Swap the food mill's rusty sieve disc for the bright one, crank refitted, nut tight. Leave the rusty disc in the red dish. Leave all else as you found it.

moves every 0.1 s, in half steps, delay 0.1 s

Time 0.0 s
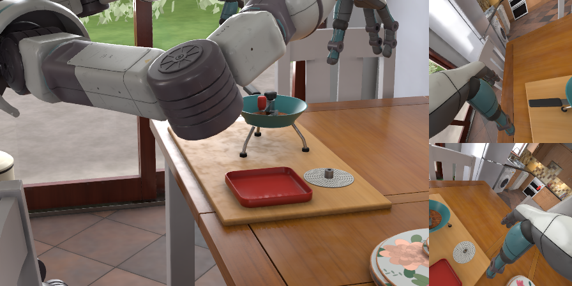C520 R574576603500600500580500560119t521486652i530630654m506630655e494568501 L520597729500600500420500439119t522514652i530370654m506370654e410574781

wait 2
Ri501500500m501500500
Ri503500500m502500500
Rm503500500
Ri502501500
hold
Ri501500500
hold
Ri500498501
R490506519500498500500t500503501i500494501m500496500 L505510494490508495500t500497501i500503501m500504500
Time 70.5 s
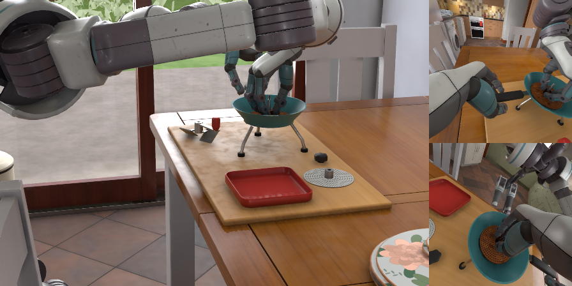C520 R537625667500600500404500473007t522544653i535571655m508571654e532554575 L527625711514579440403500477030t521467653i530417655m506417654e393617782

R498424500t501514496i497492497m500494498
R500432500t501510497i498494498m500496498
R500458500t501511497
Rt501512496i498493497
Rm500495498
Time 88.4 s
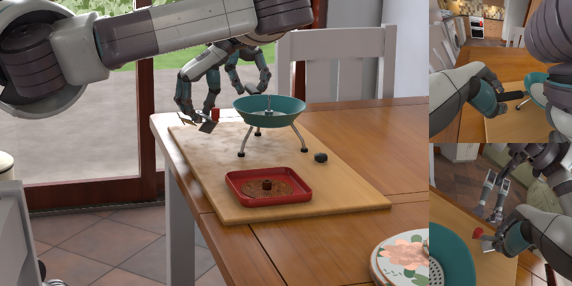C520 R493632684500600500404500473009t522542653i534573654m508572654e532549590 L527625711514579440403500477030t521467653i530417655m506417654e393617782

Rt502521492i498489496
Rm500489495
R500494500i497488496
R498470500m499489495
R500444500
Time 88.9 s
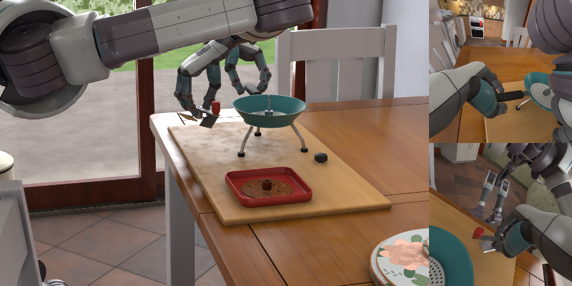C520 R493630684500600500404500473009t522543652i534573654m509572654e532548590 L527625711514579440403500477030t521467653i530417655m506417654e393617782

R500418500
R502404498
R521402492500496500500
R544416484500492500500
R573444472498486500500
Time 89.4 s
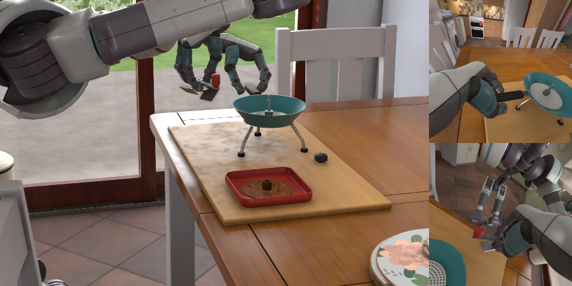C520 R494610683500600500404500472009t522543652i534573655m508572654e529540587 L527625711514579440403500478030t521467653i530417655m506417654e393617782

R591468466498480500500
R602490461498474500500
R602498461498472500500
R602502461498472498500
R600502463498474498500
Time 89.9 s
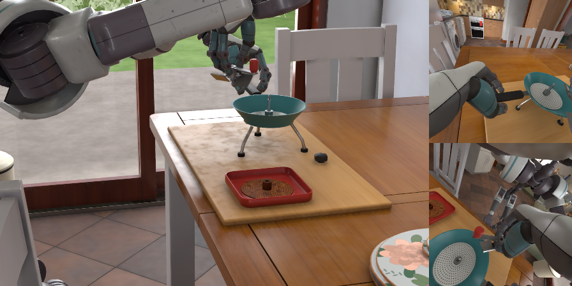C520 R516602675499600500411499455009t522543652i534573655m508572654e529540582 L527625711514579440403500477030t521467653i530417655m506417654e393617782

R589512466498480498500
R573522472498486498500
R544534484e506522497
R517538493e506522499
R500528498
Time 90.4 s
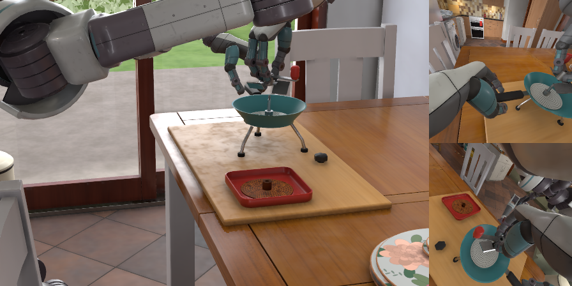C520 R536605667499600500418499442009t522543652i534573655m508572654e530544581 L527625711514579441403500477030t521467653i530417655m506417654e393617782

R498512500t501520493
hold
R500500500
hold
R502502500
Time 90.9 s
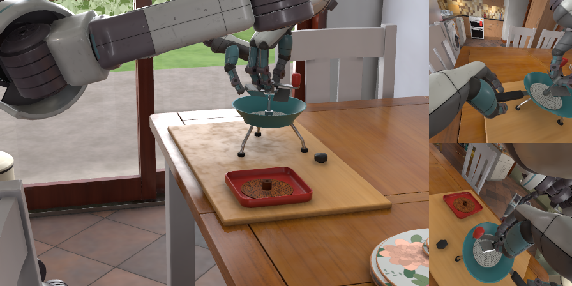C520 R536609667500600500419500442009t522543652i534573655m508572654e530545581 L527625711514579440403500477030t521467653i530417655m506417654e393617782

R502504500
R500508500
R500512500
R500514500
R500510500
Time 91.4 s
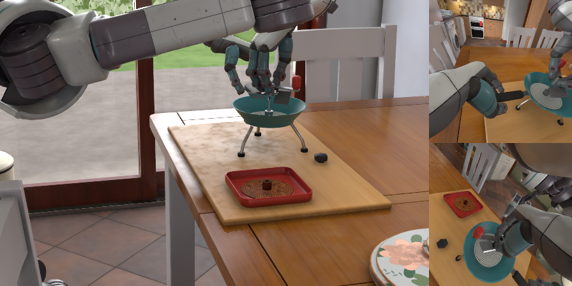C520 R536611667500600500419500442009t521543652i534573655m508572654e531546581 L527625711514579440403500477030t521467653i530417655m506417654e393617782

hold
R500500500
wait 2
R500512500
R500524500
R500534500
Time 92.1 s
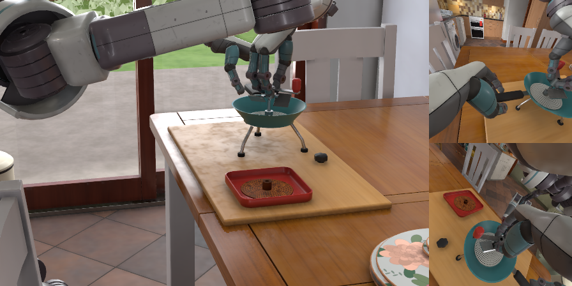C520 R536613667500600500419500442009t521543652i534573655m508572654e531547581 L527625711514579440403500477030t521467653i530417655m506417654e393617782

R500534500
R500530500
R500522500
R500512500
hold
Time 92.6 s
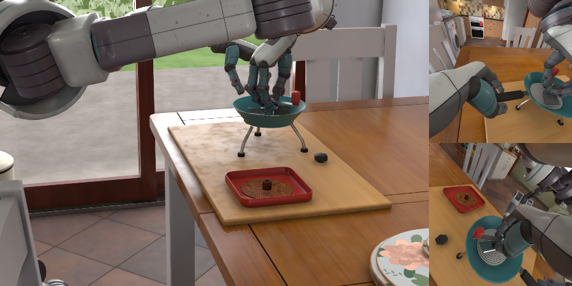C520 R536620667500600500419500442009t521543652i534573655m508572654e532550582 L527625711514579440403500477030t521467653i530417655m506417654e393617782

hold
hold
R500502498t500510497i499494498m500494498
Rt500499500i500499500m500499500
Ri500501500m500501500
hold
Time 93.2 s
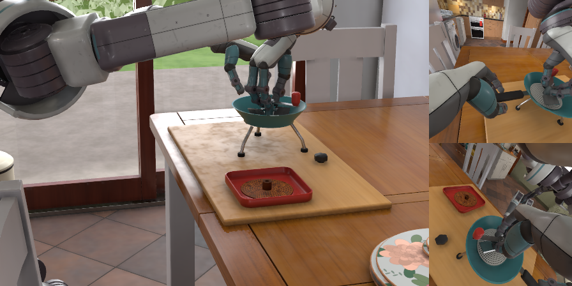C520 R536620667500600500419500442011t521541653i534573655m508572654e532550582 L527625711514579440403500477030t521467653i530417655m506417654e393617782

R502502500t500500499i500501500m500501500
Rt500499500i500502500m500502500
Rt500496500i500506500m500506500
R500498500t500490501i499510500m500511500
R500484500t501485501i500510500m500513500
